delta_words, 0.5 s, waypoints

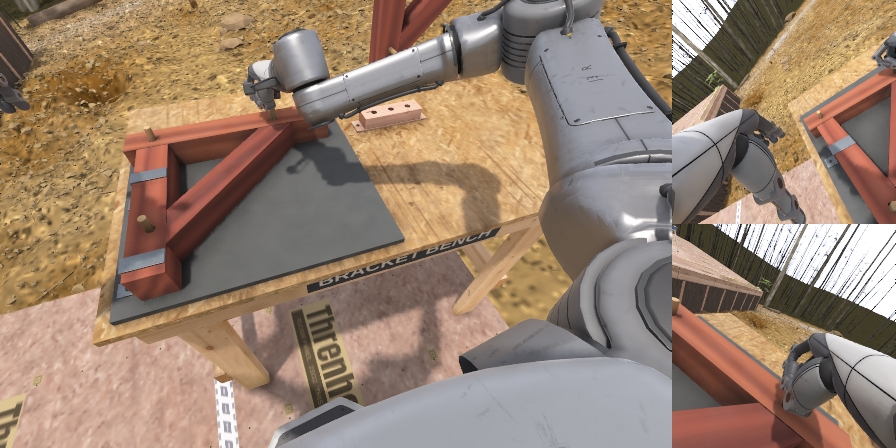R -167 377 626, -23 95 20, -46 -29 84, 0, tips 25 66 94, 24 60 108, 6 43 70, -11 40 65. L -436 227 341, 0 100 -1, 40 -1 -92, 104, tips 9 10 133, 25 -112 135, 7 -113 135, -11 -113 131. Base. Head -23 52. Camera 482, 0 79 62, 100 0 0

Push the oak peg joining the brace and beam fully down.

R right 89 up 67 near 54 tipnear 1 ccw 2 tipright 5t499500509i499490469m500501499r500500499 L right 2 up 2 near 3 tipaway 0 B500500500 E500500
